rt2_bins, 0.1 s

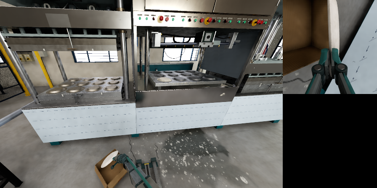R 703 375 326, 47 57 -67, 43 52 74, 2. Base. Camera 46 158 1420, 89 -11 -43, -13 -99 0

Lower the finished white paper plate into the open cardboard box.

0 130 129 112 128 128 128 255 128 128 128
